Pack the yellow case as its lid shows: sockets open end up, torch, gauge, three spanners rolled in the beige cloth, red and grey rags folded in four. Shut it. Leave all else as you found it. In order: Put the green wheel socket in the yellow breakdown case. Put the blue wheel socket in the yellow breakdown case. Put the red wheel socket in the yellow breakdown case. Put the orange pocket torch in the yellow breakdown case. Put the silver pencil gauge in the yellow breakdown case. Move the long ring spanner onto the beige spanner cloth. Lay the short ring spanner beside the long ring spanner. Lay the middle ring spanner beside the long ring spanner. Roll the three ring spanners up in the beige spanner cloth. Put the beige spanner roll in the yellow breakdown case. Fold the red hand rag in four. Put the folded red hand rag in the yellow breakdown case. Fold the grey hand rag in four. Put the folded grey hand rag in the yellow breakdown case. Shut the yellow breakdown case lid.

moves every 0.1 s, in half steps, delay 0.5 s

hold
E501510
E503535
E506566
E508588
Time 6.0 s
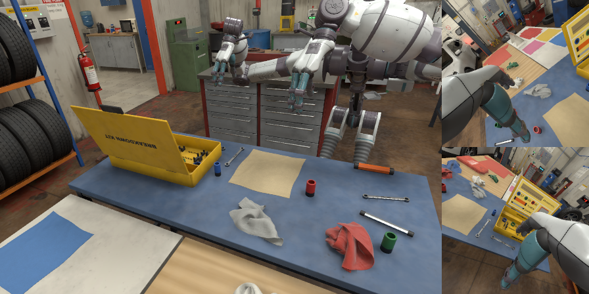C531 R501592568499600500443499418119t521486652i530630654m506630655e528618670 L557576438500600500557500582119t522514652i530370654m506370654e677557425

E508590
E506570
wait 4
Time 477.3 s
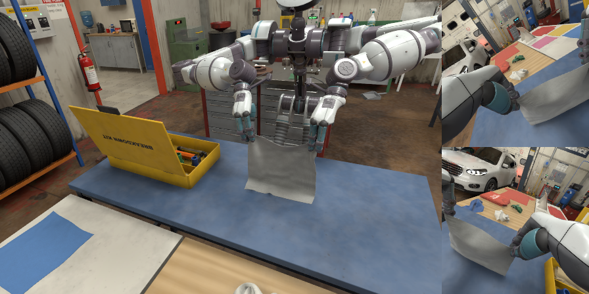C531 R519617460517596478459486410000t521551654i530567655m506562654e448586585 L570617435489599490547514587000t519449654i531438655m506437654e699539487

R515524531e496512515 L515524531
R517526532e495514516 L515528531
R517528532e496514515 L515526531
R515526531 L515526531
R515526531 L515526531
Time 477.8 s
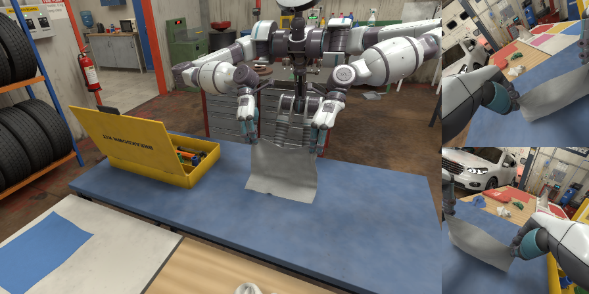C531 R523624469517596478459486410000t521551654i530567655m506562654e447591590 L574625443489599490547514587000t519449654i531438655m506437654e705544489

R515526531 L515528531
R515526531 L515526531
R515526531 L515526531
R517528532 L514526532e511510504
R515524531e497510512 L515526531e508508504
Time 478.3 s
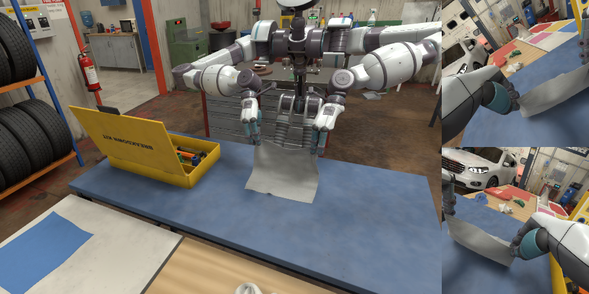C531 R527630476517596478459486410000t521551654i530567655m506562654e446593593 L578631451489599490547514587000t519449654i531438655m506437654e708547490

R515524531e497510512 L515526531
R517524532e500512513 L517526532
R518526534e500516513 L518524534
R517522532e500514513 L518522534
R516522535e500514513 L516522535
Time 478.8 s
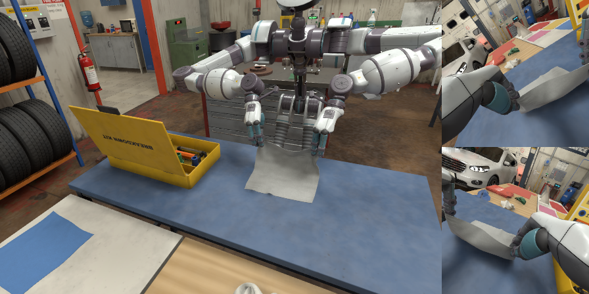C531 R531638485517596478459487410000t521551654i530567655m506562654e446599598 L582638459489599490547514587000t519449654i531438655m506437654e712551492

R516518535e500512513 L515518534e516526508
R516520535e501514512 L518520534e521538512
R517518532e501514512 L519520533e518532511
R515516531e502512509 L515518531e514520509
R512512523e500510507 L512512523
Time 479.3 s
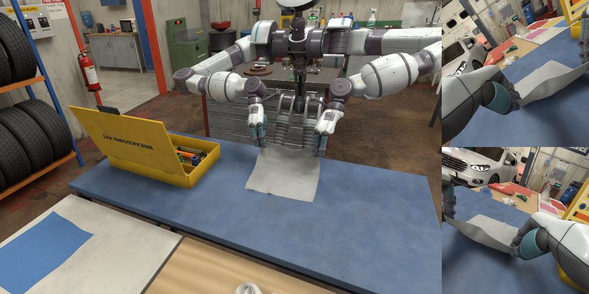C531 R535643492517596478459487410000t521551654i530567655m506562654e446602600 L586644467489599490547514587000t519449654i531438655m506437654e715555493

R506508515e501506504 L506508515
R503504508e501502502 L502504506
hold
L500500500
hold
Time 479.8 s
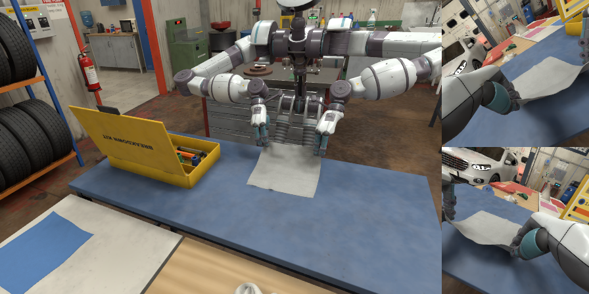C531 R540648501517596478459486410000t521551654i530567655m506562654e446606604 L591649476489599490547514587000t519449654i531438655m506437654e720562497

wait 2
R499498496 L499498496502498499500
R497496492502500499500 L497496492
R494492485504500499500 L495492486503500498500
R489488478506498498500 L493488480505502496500
R487484475506498498500 L492484476505502496500
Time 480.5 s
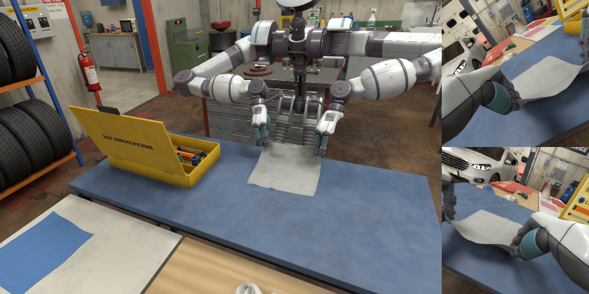C531 R540649502517596478459487410000t521551654i530567655m506562654e446606604 L591649477489599491547514587000t519449654i531438655m506437654e720562497

R485482474505498496500 L491484474505500496500
R487484475505498496500e499480488 L491484474506500498500
R485484474506498498500e498476487 L491484474508500497500
R487484472506498498500 L493484473506500495500
R486486471506498498500 L491486474506500495500
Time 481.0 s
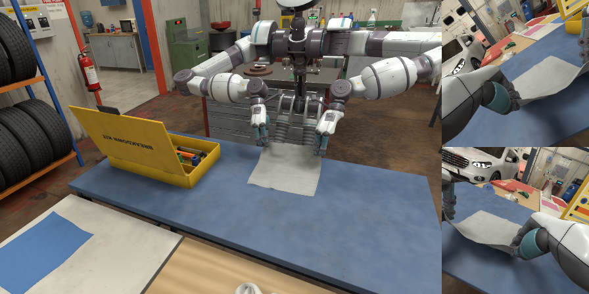C531 R538647499518597481460490409000t521551654i530567655m506562654e446604602 L590647474491599493548510587000t519449654i532438655m506437654e719560496

R486490471508498497500 L490492473506500495500
R486494471509498496500 L487494472508500497500
R487498470509498496500 L486496471509500496500e474478485
R486498468508498497500e504486479 L486498471509500496500
R486498468508498497500 L486498471508500494500
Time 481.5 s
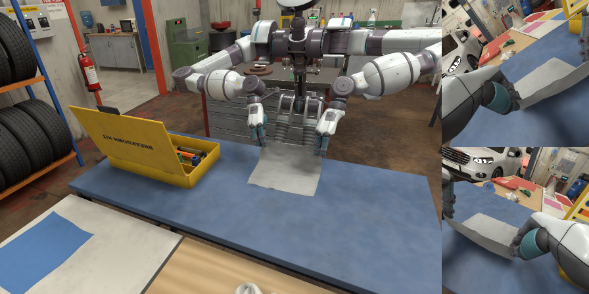C531 R535643493521597487461496408000t521551654i530567655m506562654e445599600 L588643467494600499548504588000t519449654i532437655m506437654e716556494

R483494468508498497500 L486496471508500494500
R486504471509498496500 L489504471511502494500
R486500468509498496500 L487502470509502496500
R486502468509498496500 L487504470509500496500
R487504470509496496500 L487506472508500494500
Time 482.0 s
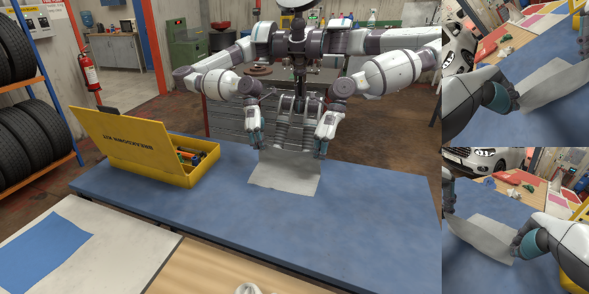C531 R531641484524597495463504407000t521552654i530567655m506562655e446596594 L585642460499600507548495587000t519449654i532437655m506437654e709551490

R487510472509496496500 L487510472508500494500
R487514472509498496500 L488514474508500494500
R487516472509498498500 L488516474509500496500
R487516472509498498500e511496477 L488516474509500496500
R487516472509498496500e511494477 L489516476509500496500
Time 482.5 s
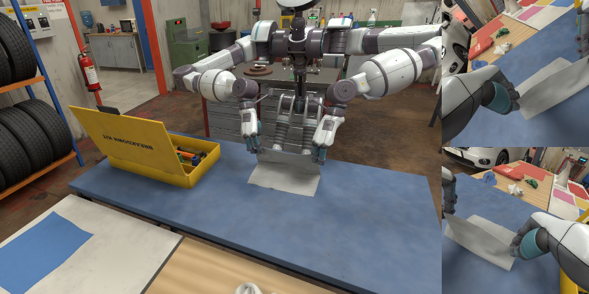C531 R528642477528596504466514407000t521552654i530567655m506562655e448595589 L582643453504599515548485586000t519449654i532437655m506437654e702549487

R487516472509498496500 L488516477508500494500
R488514474508498497500 L488516477508500494500
R491514477508498497500 L489514478508502497500e466498488
R491510482 L494510485506502498500e477496492
R496506488503498498500 L496504491503500498500e486500495
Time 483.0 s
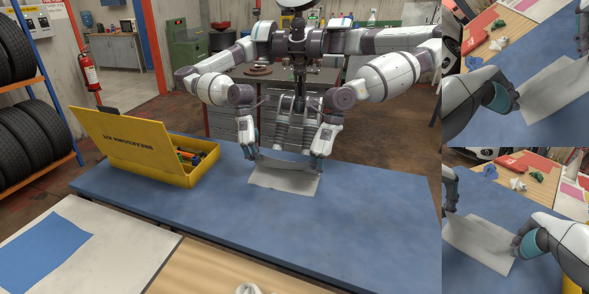C531 R525646470531594513468523408000t521552654i530567655m506562655e451594584 L579647446508597523548476584000t519449654i532437655m506437654e694550483

L500504497e496504498
R499500498500500500500
hold
L500502500
hold
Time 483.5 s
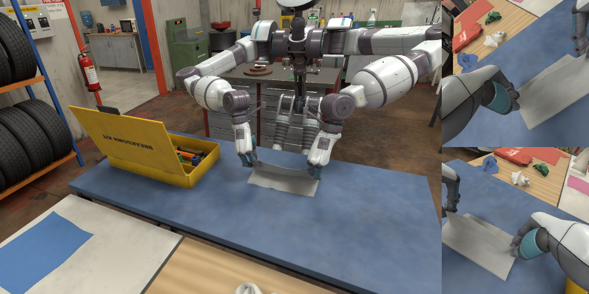C531 R522648465533592519470529409000t521552654i530567655m506562655e454595580 L576649442512595529548469582000t519449654i532437655m506437654e688549480

hold
hold
R498500501
hold
hold
hold
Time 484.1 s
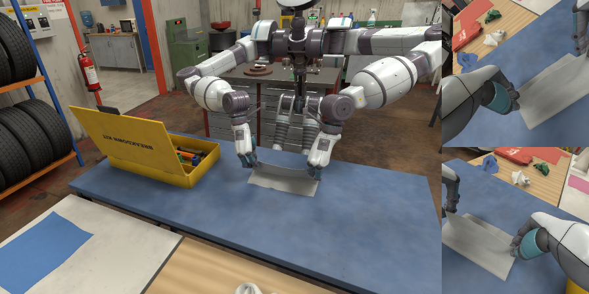C531 R522649465533592519471530409000t521552654i530567655m506562655e454595579 L577650442512595529547469583000t519449654i532437655m506437654e687550480

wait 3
R499502498502500499500 L499502498
R499504496 L498506497502500499500
R497510492504498499500 L497512492503500498500
R494516489504498499500 L494514489505500496500
R492518486506500498500 L493518488506500498500
R494520485506500498500 L493520488506500498500
R495520486506498498500 L494520489505500496500
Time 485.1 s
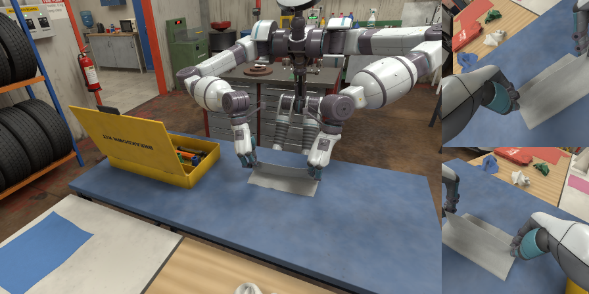C531 R522649465534592520471530409000t521552654i530567655m506562655e454595579 L576650442512595529547469583000t519449654i532437655m506437654e687550480

R495520486506498498500 L493518488505500496500
R493518488506498498500 L493520488505500496500
R493520488 L495522486505500496500
R493520488503498498500 L495520486505502496500e478504494
R493518488503498498500 L494516489
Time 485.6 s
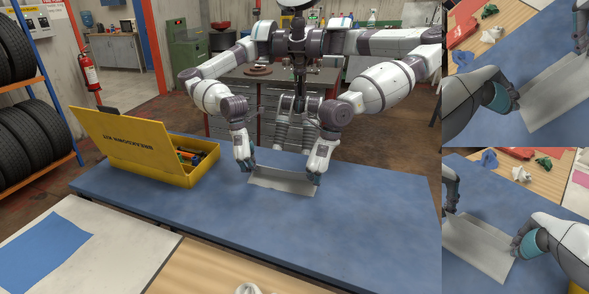C531 R521653462535591524472535410000t521552654i530567655m506562655e457597575 L575654439514593534546464581000t519449654i532437655m506437654e682553478

R496512491504500499500 L497510492503500498500
R498506494 L496506495
hold
L500502500
hold
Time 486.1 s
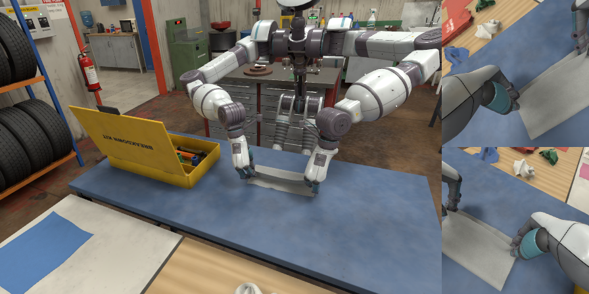C531 R519658459536589528474539411000t521552654i530567655m506562655e459598573 L574659436517591537546459579000t519449654i532437655m506437654e677555477

hold
hold
R500500500502500499500t502521492
R499498498t502513495i500492496m500499498 L499498498t504489495i498507497m500500498
Rt501496498i500504498m500510499 Lt503504499i498493500m500490500
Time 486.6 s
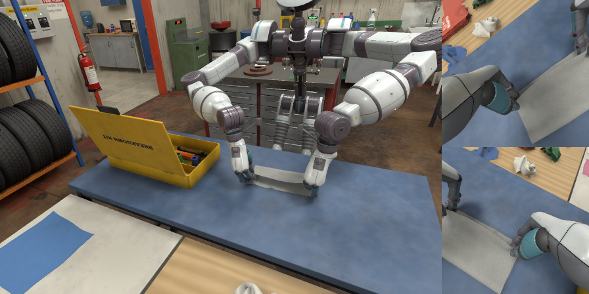C531 R519659458536588530474541412000t521552654i530567655m506562655e461599571 L573660435518590539545457578000t519449654i532437655m506437654e675556476

R499498498t500485499i500514500m500516500 L499498498t503514500i499484500m500484501
R499498498t500482500i499513500m500516501 L499498498t504516501i499483500m500485501
L499496498t502514500i500486499
R499498496t500494500i500503500m500504500 L499496498t500506500i500495500m500497500
R498498497t500499500 L500498497t500501500i500499500
Rt500501500i500499500 L500498497
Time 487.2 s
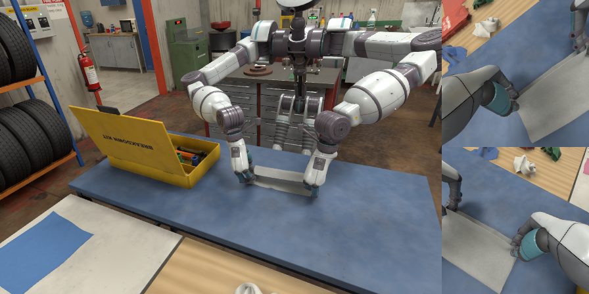C531 R518659458537588531475541413000t521551653i530569654m506567654e461599571 L573660435518590538545458578000t518450652i530434655m506431654e675556476

R499498498 L499498498i500501500
hold
hold
hold
R499500498t500498500i500502500m500501500 L500500497t500501500i500498500m500499500
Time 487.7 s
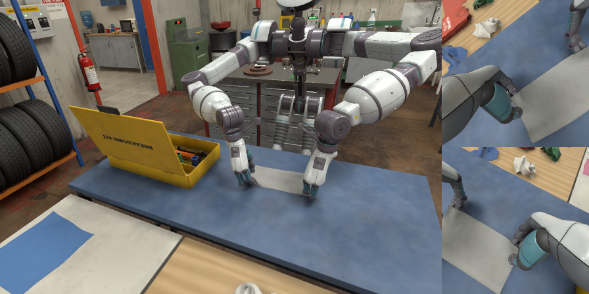C531 R518658457537588531475541413025t521535653i530581655m506581654e461599570 L573659434518590539545457578025t522465653i530419655m506419655e674555476

R495498494t500495500i500505500m500505500 L499498496t500505500i500495500m500495500
R492496486t500492500i500508500m500508500 L497498492t500508500i500492500m500493500
R490492480t500490500i500510500m500510500e506488488 L494496489i500494500
R489484476t500489500i500511500m500511500 L494496485
R490472473498498501500t500489500i500511500m500510500 L491492482t500501500
R493460473497494500500 L494486479
R498456477496488501500 L495476476
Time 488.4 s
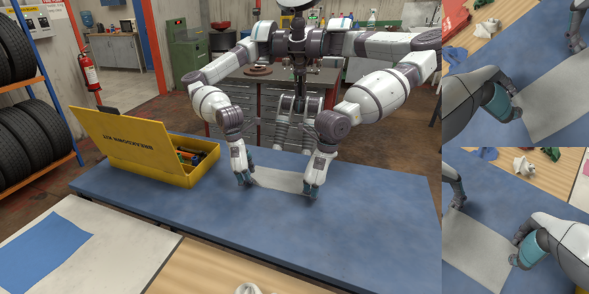C531 R518658456537588531475541413028t521534653i530582655m506582654e461599570 L573659434518590539545457578028t522466653i530418655m506418655e674555476

R510466487493480500500 L499468476498502501500
R525478497488474501500 L503462473498506501500e501488502
R530488503487468502500 L511462474498510504500e510486503
R532492506487466502500 L515464476495514506500
R534494505487464500500e500502500 L523472481492520509500
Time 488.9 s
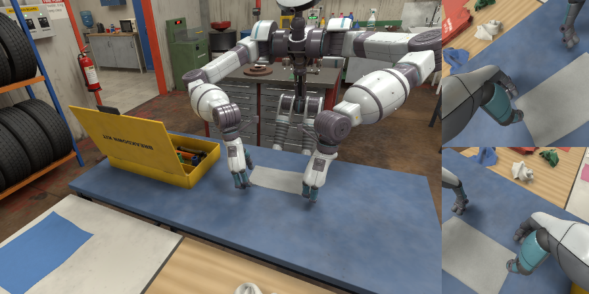C531 R515653450536588531476541412058t521519653i530597655m506597654e463595566 L571657430518590539545457578040t521472653i530412655m506412655e672556475

R535494507487464500500 L527478483492522509500
R535494507486466501500 L528480484493524510500
R535494507487466502500 L527480483493524510500
R533496508488466501500 L526482485492524509500
R532496506488464501500 L526480485492524509500
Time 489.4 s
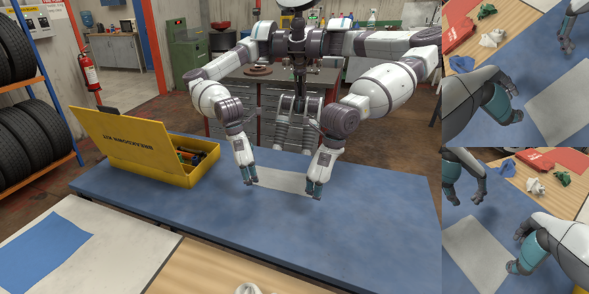C531 R521647449526592530500531405060t521518653i530598655m506598654e464595565 L573648423518592535553461575040t521472653i530412655m506412655e676553476

R532496506487464500500 L526482485493524510500
R532494506487466500500 L528482484493524510500e537508513
R533494508487466500500 L530482483491524512500e534502512
R533494508487464502500 L528480484490524510500e535506514
R533494508487464502500 L528480484492524509500
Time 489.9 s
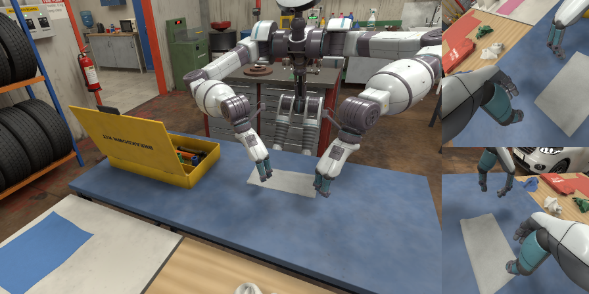C531 R529646451516595526530520407060t521518653i530598655m506598654e465596564 L580642418517596524571472565040t521472653i530412655m506412655e686555479

R533494508488466501500 L528482484493524510500
R533496508487466500500 L528484484493524510500
R533496508487466500500e508504491 L528482484493524510500
R530496507488464501500 L528480484492524509500
R530494507488464501500 L526482485492524509500
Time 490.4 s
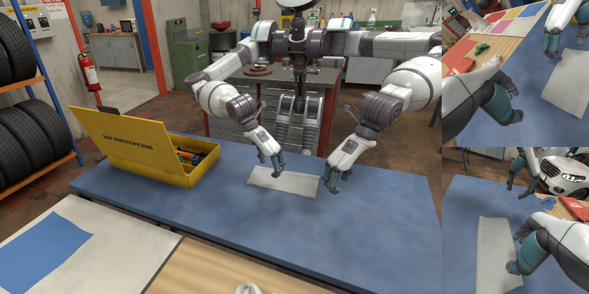C531 R536645452508598519555511417060t521518653i530598655m506598654e467598563 L586638414513598514584482551040t521472653i530412655m506412655e694556482

R532496509488466501500 L525484487493522508500
R528496507488470501500 L522488489496518508500
R521496504491478502500 L514490492496512505500
R512498503494486499500 L508494494497508502500
R507498502497492500500 L503498498498504501500
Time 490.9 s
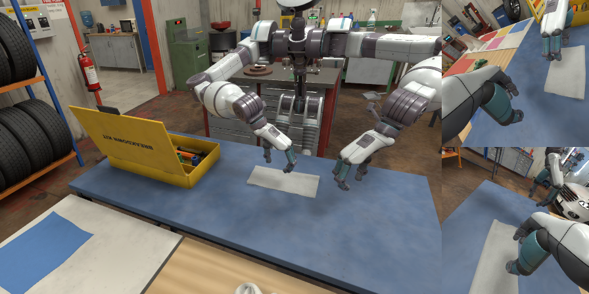C531 R545643453502600509578504438060t521518653i530598655m506598654e469599561 L593633410506600505594493532040t521472653i530412655m506412655e701561485

hold
hold
hold
R498510501
R498522501
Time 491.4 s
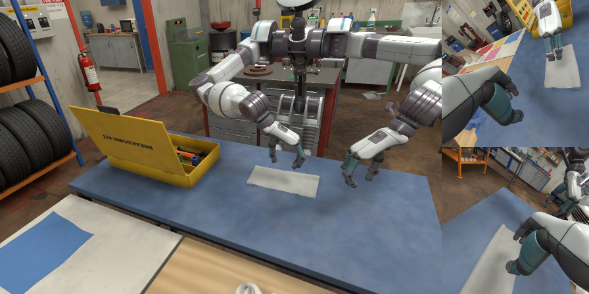C531 R551642455500600500590500457060t521518653i530598655m506598654e472601559 L597630407501600499598499518040t521472653i530412655m506412655e704563486

R494542502500500497500e499518508
R494556502
R492566503499500498500
R494560502498500497500
R494548502
R496534501
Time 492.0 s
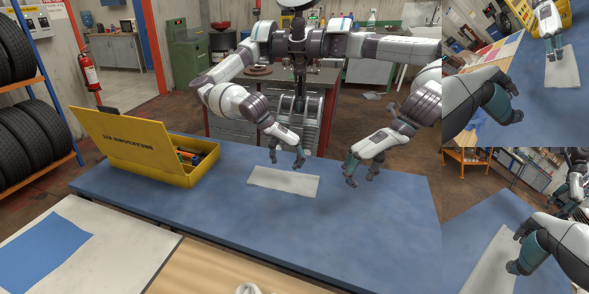C531 R551645455500600500591500459060t521518653i530598655m506598654e472603560 L597630407500600499598500518040t521472653i530412655m506412655e704564486

R498524501
R500518500 L500500500
R502510499
R502506499
hold
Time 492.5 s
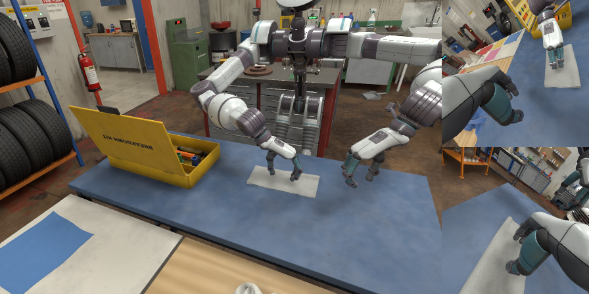C531 R549659455503600499591497459060t521518653i530598655m506598654e472611563 L597630407500600499598500518040t521472653i530412655m506412655e704564486

hold
Rt501505500i500496500m500496500
Rt501507500i500495500m500495500
Ri500494500m500495500
Rt500505500i500494500m500495500
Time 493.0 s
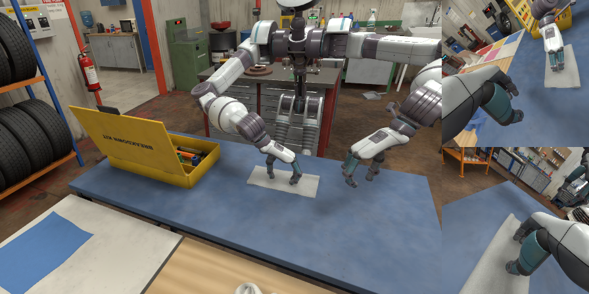C531 R549662455502600499591497459061t521517653i530598655m506598654e473612563 L597630407500600499598500518040t521472653i530412655m506412655e704564486

R500504500500500500500t500504500i500494500m500495500
Rt500504500i500494500m500495500
Rt500504500i500494500m500495500
Rt500505500i500494500m500495500
Rt500505500i500494500m500495500
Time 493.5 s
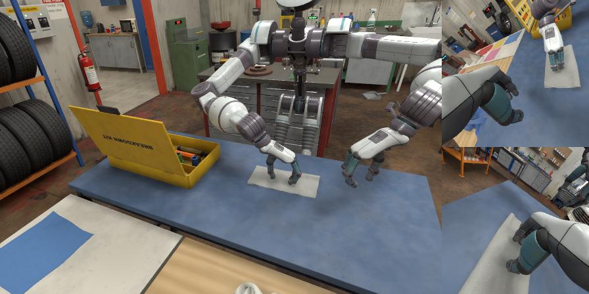C531 R549662455502600499591498459050t521522653i530592655m506592654e473612563 L597630407500600499598500518040t521472653i530412655m506412655e704564486

Rt500505500i500494500m500495500
Rt500506500i500494500m500495500
R500504500500500500500t500506500i500493500m500495500
Rt501506500i500493500m500495500
Rt501506500i500493500m500495500
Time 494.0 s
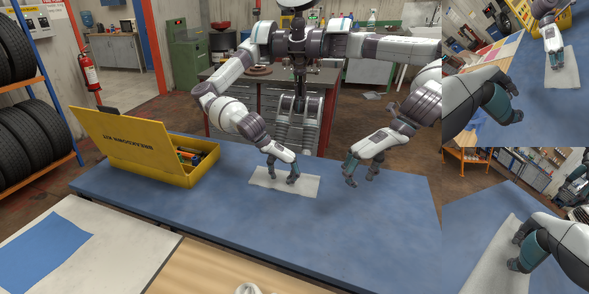C531 R549662455502600499591498459039t521525653i530584655m506585654e473612563 L597630407500600499598500518040t521472653i530412655m506412655e704564486

Rt501506500i500493500m500495500
Rt500506500i500493500m500495500
R500504500500500500500t500507500i500492499m500495500
Rt500507500i500492499m500495500
Rt500507500i500493499m500495500
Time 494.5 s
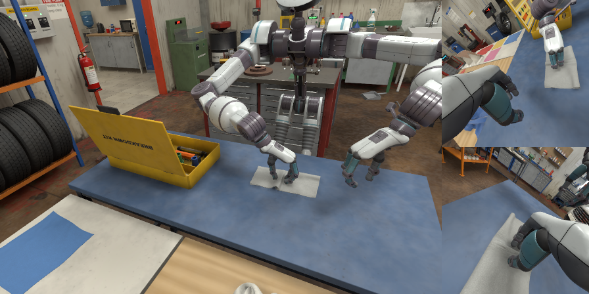C531 R549662455501600499591499459024t521531654i529574655m506577655e473611563 L597630407500600499598500518040t521472653i530412655m506412655e704564486

Rt500507499m500495500
Rt500507499m500495499
Rt500503499m500494499
Rm500495500
Ri500498499m500495500
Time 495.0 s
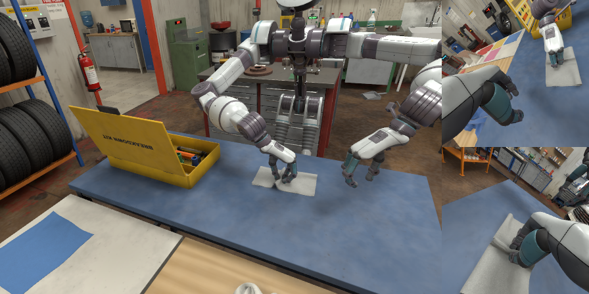C531 R549662455501600500591499459007t521540654i530564655m506570655e473611563 L597630407500600499598500518040t521472653i530412655m506412655e704564486

Rt501510498i500495498m500499499
Rt502517496i500491497m500498498
R499504498t502522493i499487495m500497497
Rt502521493
Rt502521493m501495498
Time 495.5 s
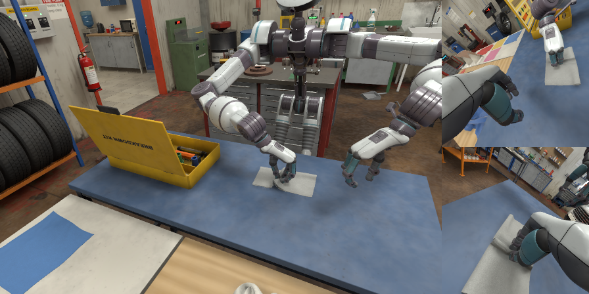C531 R549662455501600499591499459001t521541654i530562655m506562655e473611563 L597630407500600499598500518040t521472653i530412655m506412655e704564486

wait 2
R500502500
R500498500
R500492500t503522493e496488498
R497484500
R497476500
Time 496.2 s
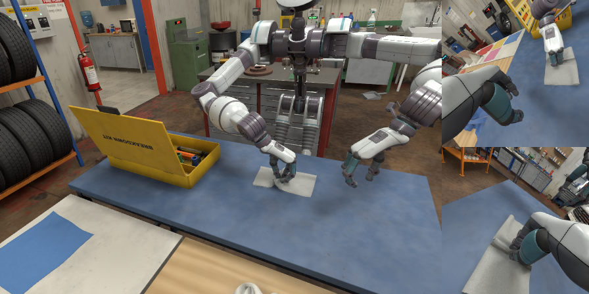C531 R549662455501600499591499459000t521543654i529562655m506563654e473611563 L597630407500600499598500518040t521472653i530412655m506412655e704564486

R498474501
R498464501
R498456501
R498450501501500502500
R498446501
R498446501
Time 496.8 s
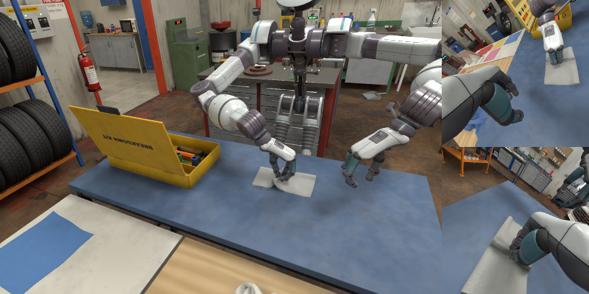C531 R549659455501600499591499459000t521544654i529562655m506563654e472609563 L597630407500600499598500518040t521472653i530412655m506412655e704564486

R498446501e492470493
R497444500e492466493
R497444500
R498444501
R498446501
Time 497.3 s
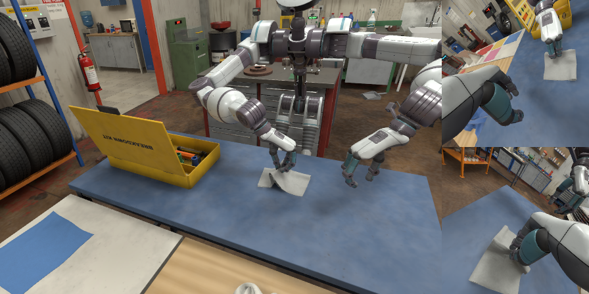C531 R548647456500600500591499459000t521544654i529562655m506563654e470603561 L597630407500600499598500518040t521472653i530412655m506412655e704564486

R497446500
R497450500
R498462501
R500474500
R500488500
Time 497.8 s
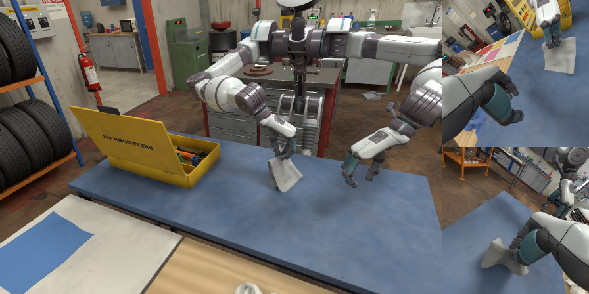C531 R548633456501600500591499459000t521544654i529562655m506563654e469596560 L597630407500600499598500518040t521472653i530412655m506412655e704564486

R500496500
hold
hold
hold
hold
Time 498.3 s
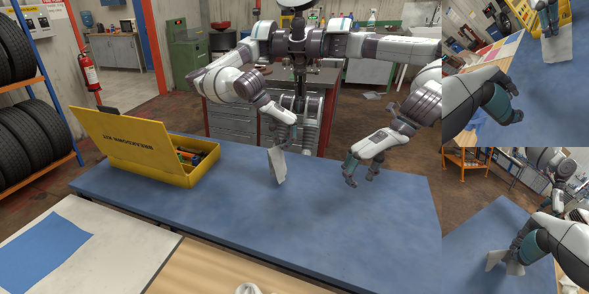C531 R548623456501600500591499459000t521544654i529562655m506563654e469592559 L597630407500600499598500518040t521472653i530412655m506412655e704564486

hold
hold
hold
hold
hold
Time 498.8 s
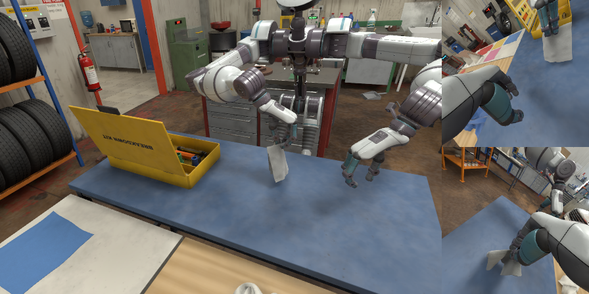C531 R547622456501600500591499459000t521544654i529562655m506563654e469592559 L597630407500600499598500518040t521472653i530412655m506412655e704564486

hold
hold
hold
hold
hold
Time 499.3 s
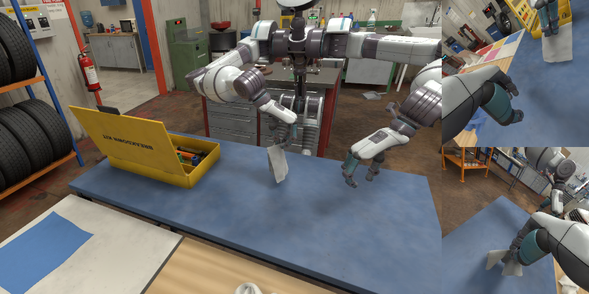C531 R547622456501600500591499459000t521544654i529562655m506563654e469592559 L597630407500600499598500518040t521472653i530412655m506412655e704564486

hold
hold
hold
hold
hold
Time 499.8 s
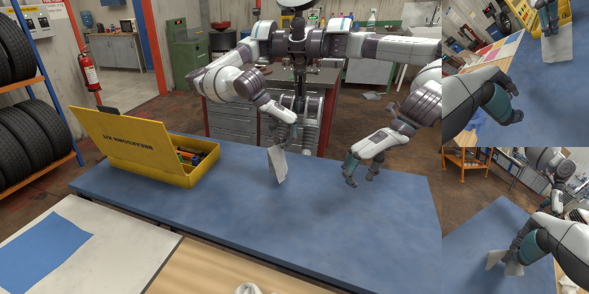C531 R547622456501600500591499459000t521544654i529562655m506563654e469592559 L597630407500600499598500518040t521472653i530412655m506412655e704564486

hold
hold
hold
hold
hold
